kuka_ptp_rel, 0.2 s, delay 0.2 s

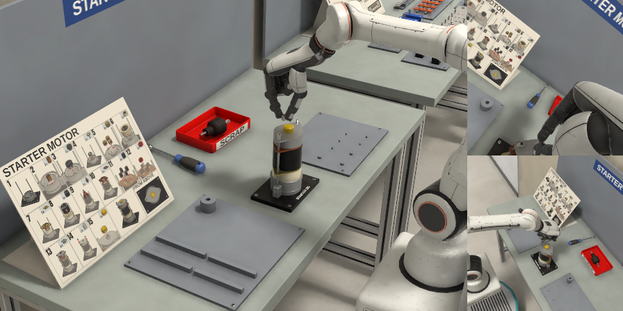R joints 15 -21 116 -3 57 -35, 505 -62 251, 0 1 -100, 100 -1 0, 0, tips 22 53 176, 23 79 178, 9 64 89, -14 61 80, -31 59 73. Torso joints 437. Base. Camera -232 1410 1109, 44 -74 -51, -86 -52 0

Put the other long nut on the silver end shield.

PTP_REL {A1 4.02, A2 1.83, A3 0.35, A4 3.51, A5 -0.88, A6 -5.60}
